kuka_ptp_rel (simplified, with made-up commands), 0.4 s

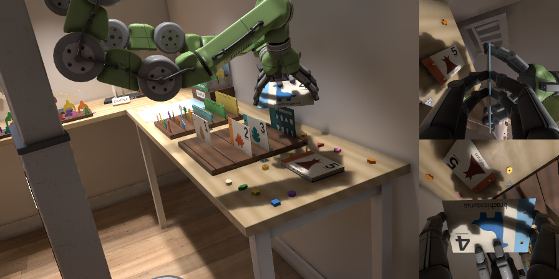R joints 18 -30 81 64 155 129 -12, 498 -238 184, 29 29 -91, -70 71 0, 126, tips 19 -80 143, 18 80 143, -18 80 143, -18 -81 143. L joints -20 39 28 17 104 -111 110, 528 -210 207, -37 -85 -37, -29 -28 92, 0, tips 18 7 146, 18 -6 146, -18 -6 146, -18 7 146. Torso joints 732. Base. Camera -173 -1024 454, 44 83 -34, 85 -51 -16

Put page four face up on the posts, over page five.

R: PTP_REL {A1 0.31, A2 -0.16, A3 -0.39, A4 0.15, A5 0.33, A6 -0.46, A7 -0.12}
L: PTP_REL {A1 0.34, A2 0.12, A3 -0.18, A4 -0.19, A5 0.11, A6 -0.31, A7 -0.21}
L: GRIP(0.9)
L: SET_thumb({thumb_x 0.0, thumb_y 12.9, thumb_z 4.5})
L: SET_index({index_x 0.0, index_y -15.6, index_z 6.5})
L: SET_middle({middle_x 0.0, middle_y -16.4, middle_z 6.5})
L: SET_ring({ring_x 0.0, ring_y 17.2, ring_z 7.1})
